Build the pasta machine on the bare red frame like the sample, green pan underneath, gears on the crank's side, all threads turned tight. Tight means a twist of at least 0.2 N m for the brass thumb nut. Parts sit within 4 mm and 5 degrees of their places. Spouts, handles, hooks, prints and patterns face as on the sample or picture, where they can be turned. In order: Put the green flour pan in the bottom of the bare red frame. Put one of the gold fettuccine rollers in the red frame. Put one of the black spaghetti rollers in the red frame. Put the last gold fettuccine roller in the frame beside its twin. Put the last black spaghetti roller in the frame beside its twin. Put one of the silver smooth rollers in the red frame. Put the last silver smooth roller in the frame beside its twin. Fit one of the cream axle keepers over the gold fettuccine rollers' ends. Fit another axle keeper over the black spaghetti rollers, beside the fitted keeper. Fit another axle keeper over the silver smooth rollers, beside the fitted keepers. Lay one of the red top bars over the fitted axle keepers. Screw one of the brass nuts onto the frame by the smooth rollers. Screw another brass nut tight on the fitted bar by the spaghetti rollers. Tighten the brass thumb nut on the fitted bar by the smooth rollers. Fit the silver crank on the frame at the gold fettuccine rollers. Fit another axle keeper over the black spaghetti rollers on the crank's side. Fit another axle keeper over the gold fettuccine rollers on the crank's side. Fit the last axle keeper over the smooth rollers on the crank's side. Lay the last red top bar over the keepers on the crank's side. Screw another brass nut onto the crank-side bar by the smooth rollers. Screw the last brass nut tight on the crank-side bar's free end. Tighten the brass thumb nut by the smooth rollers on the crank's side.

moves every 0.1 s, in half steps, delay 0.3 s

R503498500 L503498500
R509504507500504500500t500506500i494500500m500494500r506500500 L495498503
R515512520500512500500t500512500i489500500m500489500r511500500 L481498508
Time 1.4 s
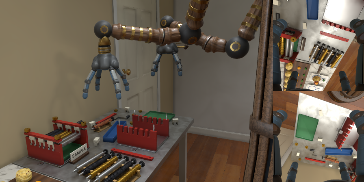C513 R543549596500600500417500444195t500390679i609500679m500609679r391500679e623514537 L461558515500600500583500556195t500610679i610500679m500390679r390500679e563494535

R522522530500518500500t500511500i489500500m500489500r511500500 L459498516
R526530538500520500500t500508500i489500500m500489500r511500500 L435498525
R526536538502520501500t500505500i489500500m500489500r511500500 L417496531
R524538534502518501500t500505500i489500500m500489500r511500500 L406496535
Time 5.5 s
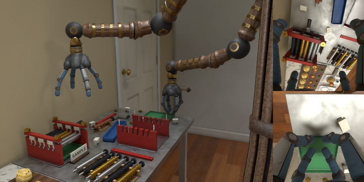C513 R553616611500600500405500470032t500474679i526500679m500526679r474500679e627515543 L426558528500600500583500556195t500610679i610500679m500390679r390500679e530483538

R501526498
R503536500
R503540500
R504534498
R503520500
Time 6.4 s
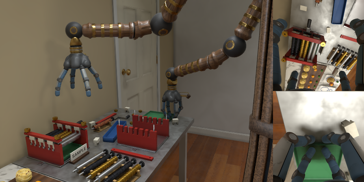C513 R553627611500600500405500470032t500474679i526500679m500526679r474500679e623512547 L426558528500600500583500556195t500610679i610500679m500390679r390500679e530483538

Rt500505500i495500500m500495500r505500500 L497500485
L489504469
Rt500505500i494500500m500494500r506500500 L478512447
Rt500505500i494500500m500494500r506500500 L472516429
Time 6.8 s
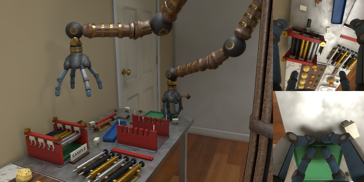C513 R553627611500600500405500470032t500475679i526500679m500526679r474500679e623513547 L426558528500600500583500556195t500610679i610500679m500390679r390500679e529483537

Rt500505500i494500500m500494500r506500500 L467518416
Rt500505500i494500500m500494500r506500500 L464520410e447502464
Rt500505500i494500499m500494499r506500499 L463520408e445500459
Rt500505500i494500499m500494499r506500499 L462520409e446500455
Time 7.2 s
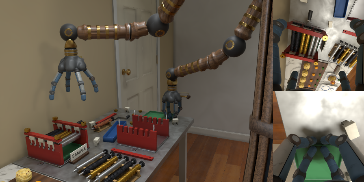C513 R553627611500600500405500470018t500482679i519500679m500519679r481500679e623513547 L420561515500600500583500556195t500610679i610500679m500390679r390500679e521485531

Rt500501499i496500499m500498499r502500499 L463520408e446500452
R503496500t500508495i487500492m500487492r513500492 L464518410e446498449
R503482500t500517489i475500483m501474483r525499483 L466516417e451498449
R503462500t500523484i467501475m501467475r533499475 L471516427e456496453
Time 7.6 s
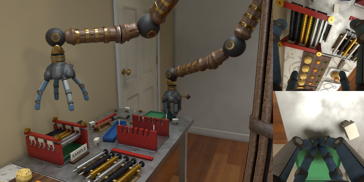C513 R553627611500600500405500470008t500486680i514500680m500514680r486500680e623513547 L411567495501600500583499556195t500610679i610500679m500390679r390500679e509485521

R502436497i469501477m501468477 L479512445
R502414491t500520486m501469477r531499477 L489504466
R498402483r531498477 L497498485
R495400471i470502478e511508476
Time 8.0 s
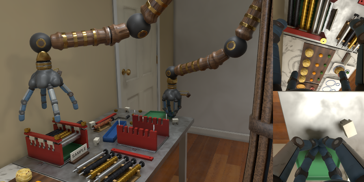C513 R553621611500600500405500470003t500489677i511499677m499511678r488501678e626514544 L403571477501600500583499556195t500610679i610500679m500390679r390500679e499484511

R487406454
R483418438
R477432423 L504498498
R474448411
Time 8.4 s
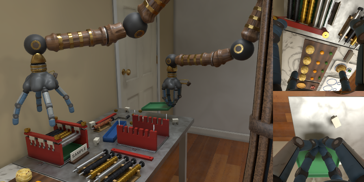C513 R551600606500600501405500470003t500489677i511499677m499511678r488501678e632517538 L402571475500600500583500556195t500610679i610500679m500390679r390500679e499484510

R471464404
R470478400
R471486398
R469490397
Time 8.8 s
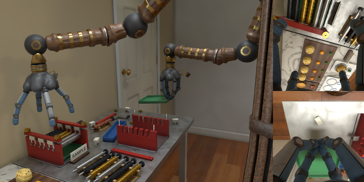C513 R545586586500600501405500470003t500489677i511499677m499511678r488501678e636519533 L402572474500600500583500556195t500610679i610500679m500390679r390500679e499484510

R469494397
R469494397i470503478m503469477r531497477
R469492397
R471492398e479492471
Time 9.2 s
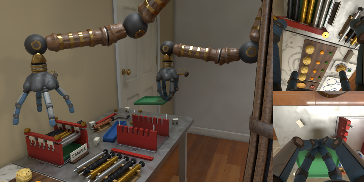C513 R538584563500600501405500470003t500489677i511499677m499511678r488501678e636519529 L402572474500600500583500556195t500610679i610500679m500390679r390500679e499484510

R470492400499498502500
R471494401
R477500416
R482508432
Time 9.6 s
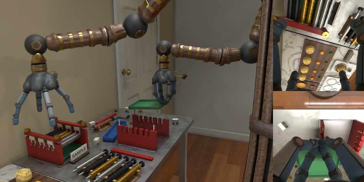C513 R531583543500600500405500470003t500489677i511499677m499511678r489501678e633518523 L402571474500600500583500556195t500610679i610500679m500390679r390500679e499484510

R491532457
R496550479
R499548492
R501534498
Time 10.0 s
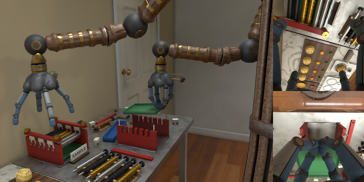C513 R526584526500600500405500469003t500489677i511499677m499511678r489501678e630517519 L402572474500600500583500556195t500610679i610500679m500390679r390500679e499484510

R503516500t499520487i470504478r531496477
hold
hold
hold
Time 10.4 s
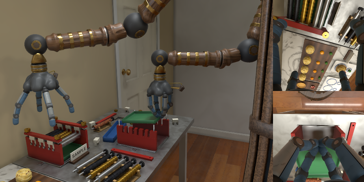C513 R525594524501600500405500469003t500489677i511499677m499511678r489501678e630517519 L402572474500600500583500556195t500610679i610500679m500390679r390500679e499484510

R500512503
R499528504499502502500
R500544503
R502556501
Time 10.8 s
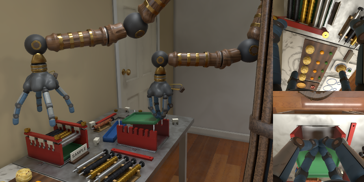C513 R525595524500600500405500469003t500489677i511499677m499511678r489501678e629516519 L402572474500600500583500556195t500610679i610500679m500390679r390500679e499484510

R503562500500500503500
R504562498
R503562500
R503560500t499520487i470505478m504469477r531495477
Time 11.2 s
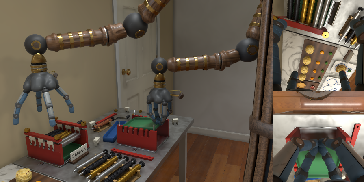C513 R525606525500600499405500470003t500489677i511499677m499511678r489501678e627516520 L402572474500600500583500556195t500610679i610500679m500390679r390500679e499484510

R503550500
R503538500
R503524500
R503516500
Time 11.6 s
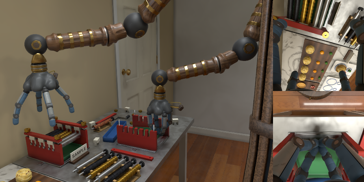C513 R525620525500600499405500470003t500489677i511500677m499511678r489501678e623514520 L402572474500600500583500556195t500610679i610500679m500390679r390500679e499484510

hold
Rt499520486r531494477
R506500499
hold
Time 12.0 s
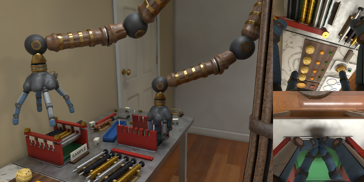C513 R524626525499600499405499470003t500489677i511500677m499511678r489501677e621513520 L402572474500600500583500556195t500610679i610500679m500390679r390500679e499484510

R504498498
R504488498
R503476500e502500491
R502468501
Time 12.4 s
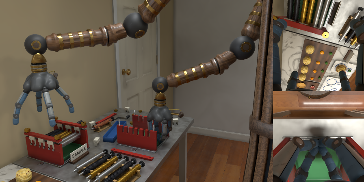C513 R524625525499600499405499470003t500489677i511500677m499511678r489501677e621513520 L402572474500600500583500556195t500610679i610500679m500390679r390500679e499484510

R503466500
R503466500
R501466498
R503466500t499520486i470506477m505469476
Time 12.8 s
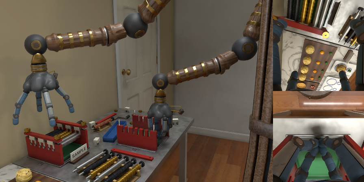C513 R525620525499600499405499470003t500489677i511500677m499511678r489501678e624514519 L402572474500600500583500556195t500610679i610500679m500390679r390500679e499484510

R503466500t499520486
R503466500t499520487i470506478
R501466498t499520487m505469477
R502466497t499520487r531493478
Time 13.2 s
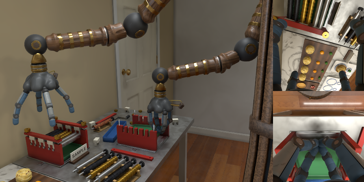C513 R525612525499600499405499470003t500489677i511500677m499511678r489501678e627516519 L402572474500600500583500556195t500610679i610500679m500390679r390500679e499484510

R504466498t499520486r531493477
R503466500t499520486
R503468500t499520486
R503468500t499520486
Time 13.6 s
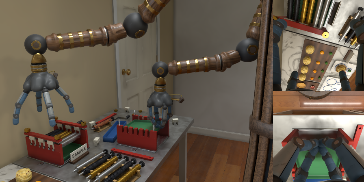C513 R525605525499600499405499470003t500489677i511500677m499511678r489500678e629516520 L402572474500600500583500556195t500610679i610500679m500390679r390500679e499484510

R503466500t498520486i470507478
R503468500t498520486
R503474500t498520486
R503484500t498520486
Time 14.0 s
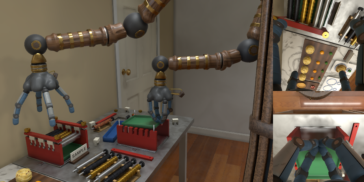C513 R525597525499600499405499470003t500489677i511500677m499511678r489500678e630517520 L402572474500600500583500556195t500610679i610500679m500390679r390500679e499484510

Rt498520486
Rt498520486
Rt498520486
R503500500t498520486
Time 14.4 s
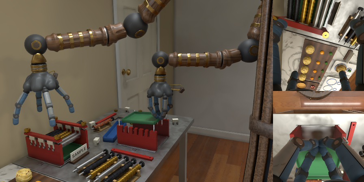C513 R525595525499600499405499470003t500489677i511500677m499511678r489501678e630517520 L402572474500600500583500556195t500610679i610500679m500390679r390500679e499484510

R500512497504504498500t498520486r531492477
R498526496508508496500t498520486m506469476
R500542497t498520486i471507478
R503556500t498520486
R504562501t498520486m506469477
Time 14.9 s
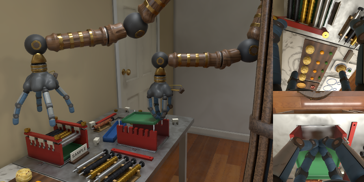C513 R525597525501600501404501472003t500489677i511500677m499511678r489500678e628516519 L402571474500600500583500556195t500610679i610500679m500390679r390500679e499484510

R503562500t498520486
R504564498t498520486
R504562501t498520486i470508478
R502548501t498520487
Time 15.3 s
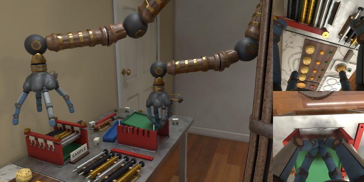C513 R524610525501600503404502474003t500489677i511499678m499511678r489501678e625515519 L402571474500600500583500556195t500610679i610500679m500390679r390500679e499484510

R503536500t498520487
R504526498t498520487r531491477
R503514500t498520486
R503506500500500500500t498520486i471509478
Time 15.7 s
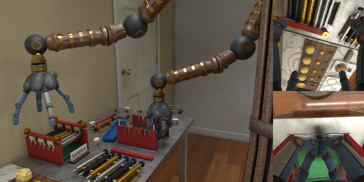C513 R524623525501600503404502473002t500489677i511499677m499511677r489501678e620513519 L402572474500600500583500556195t500610679i610500679m500390679r390500679e499484510

Rt498520486
Rt498520486
Rt498520486
Rt498520486r531491477
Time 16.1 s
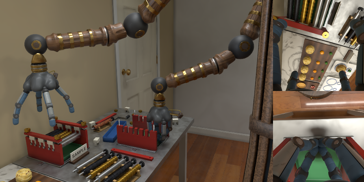C513 R524626525501600502404502473002t500489677i510499677m499511677r489500678e619512520 L402572474500600500583500556195t500610679i610500679m500390679r390500679e499484510

R502500497t498520486m507470478
R501500496t498520486
Rt498520486
Rt498520486
Rt498520486
Rt498520486
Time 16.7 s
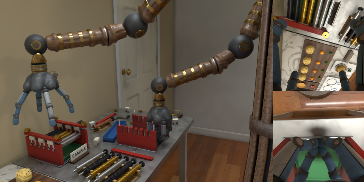C513 R524626524501600502404501473002t500489677i510499677m499511677r489500678e619512519 L402572474500600500583500556195t500610679i610500679m500390679r390500679e499484510

Rt498520486r531490477
Rt498520486i471510479 Li506500498r494500498
Rt498520486 Li516500493r484500493
Rt498520486 Li526500486r474500486
Rt498520486r531490476 Li528500483r472500483
Rt498521486m508470478
Rt498521486 Li511500491r489500491
